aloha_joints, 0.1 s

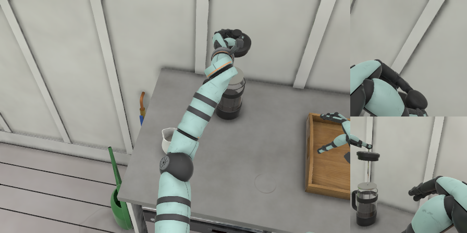R joints -37 145 59 106 -110 18 -83, 547 -85 302, 25 67 -70, 95 -2 31, 81, tips 13 -10 103, 18 89 104, 3 90 105. L joints 94 33 -25 47 35 -59 127, 813 197 384, 81 -54 -23, -56 -83 1, 16, tips 12 -18 105, 12 -56 105, 6 -37 55. Torso joints 232. Camera -116 155 1160, 59 16 -79, 22 -97 -3
[1.636, 0.575, -0.439, 0.826, 0.611, -1.026, 2.218, 0.20, 0.012, -0.018, 0.105, 0.012, -0.056, 0.105, 0.006, -0.037, 0.055, -0.640, 2.537, 1.038, 1.853, -1.922, 0.320, -1.440, 1.00, 0.013, -0.010, 0.103, 0.018, 0.089, 0.104, 0.003, 0.090, 0.105, 0.232]

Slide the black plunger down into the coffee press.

[1.640, 0.558, -0.451, 0.790, 0.571, -0.994, 2.229, 0.01, 0.014, -0.025, 0.103, 0.013, -0.049, 0.103, 0.005, -0.037, 0.055, -0.640, 2.537, 1.038, 1.853, -1.922, 0.320, -1.440, 1.00, 0.013, -0.010, 0.103, 0.018, 0.089, 0.104, 0.003, 0.090, 0.105, 0.232]
